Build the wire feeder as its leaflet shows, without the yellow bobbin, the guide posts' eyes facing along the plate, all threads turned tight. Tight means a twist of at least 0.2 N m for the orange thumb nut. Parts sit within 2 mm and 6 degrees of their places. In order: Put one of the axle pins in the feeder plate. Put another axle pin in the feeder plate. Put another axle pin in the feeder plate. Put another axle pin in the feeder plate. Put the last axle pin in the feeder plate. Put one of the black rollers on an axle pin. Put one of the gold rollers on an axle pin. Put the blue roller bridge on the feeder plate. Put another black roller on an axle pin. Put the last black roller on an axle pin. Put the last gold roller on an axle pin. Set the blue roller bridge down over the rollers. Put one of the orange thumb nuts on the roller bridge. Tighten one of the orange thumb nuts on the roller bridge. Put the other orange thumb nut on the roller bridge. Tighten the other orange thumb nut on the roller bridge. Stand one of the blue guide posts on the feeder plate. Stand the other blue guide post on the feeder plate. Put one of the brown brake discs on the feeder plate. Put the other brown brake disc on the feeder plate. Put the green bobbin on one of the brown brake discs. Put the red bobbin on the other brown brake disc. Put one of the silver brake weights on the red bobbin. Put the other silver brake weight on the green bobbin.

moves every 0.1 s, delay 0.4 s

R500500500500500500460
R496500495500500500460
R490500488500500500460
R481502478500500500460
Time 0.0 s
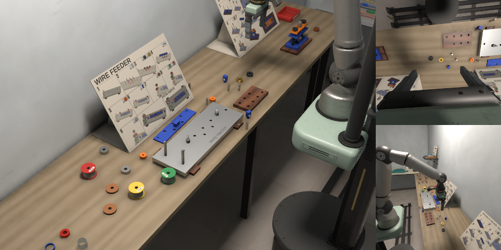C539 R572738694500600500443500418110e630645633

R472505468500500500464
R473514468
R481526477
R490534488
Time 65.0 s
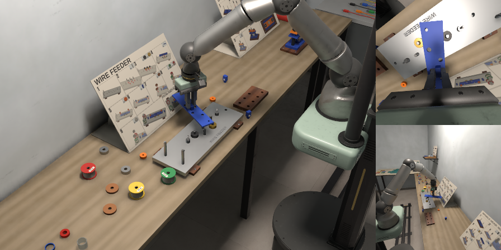C539 R506776618500600500408500461013e582667615

R483503520501531500500
R482513519500525500500
R486523513500517501500
R492532508500509501500
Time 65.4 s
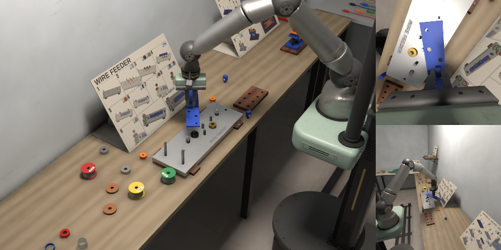C539 R506776621500600500401500510013e580669612

R497535503
R499530501
R500522500
R500512500
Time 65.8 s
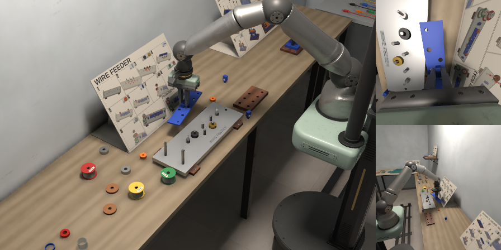C539 R499783628500600500409500543013e573677613

hold
hold
hold
R500501499
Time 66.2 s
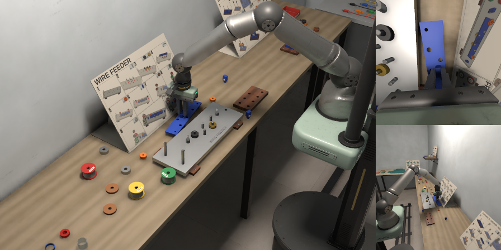C539 R498795629500600500410500543013e569682613

R501503499
R502503496500497499500
R504501493500492499500
R505500490500489500500
R506499489500488500500
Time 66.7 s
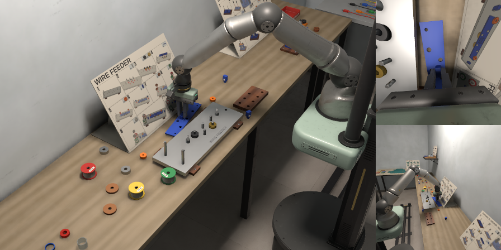C539 R498796628500600500410500543013e569682613

R505499488500488500500
R505500488500487500500
R503500489500487500500
R501500492500488500500
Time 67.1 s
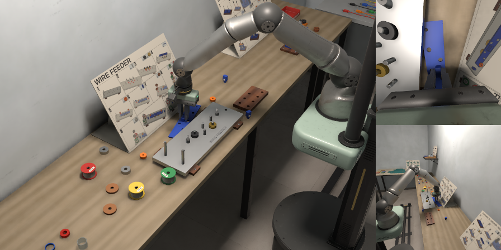C539 R500797625500600500405500532013e570681612

R502500497500492500500
R503499504500498500500
R503499507500504500500
R501500509500509500500
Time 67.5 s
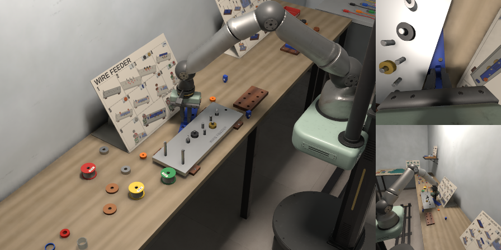C539 R502797620500600500401500513013e570680611

R499500511500512500500
R497500512500514500500
R495500512500514500500
R494500513500513500500
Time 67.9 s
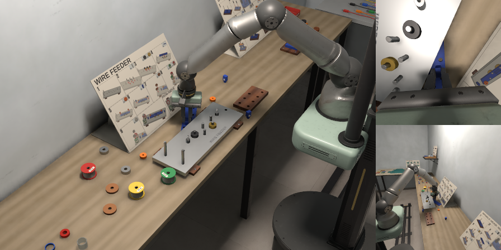C539 R503796622500600500401500513013e571679612

R494500512500512500500
R495500509500510500500
R497500505500506500500
hold
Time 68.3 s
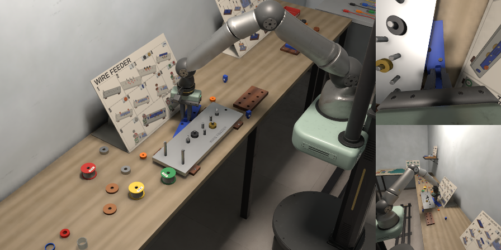C539 R501797627500600500406500533013e570681613

hold
hold
R500491499
R500480499
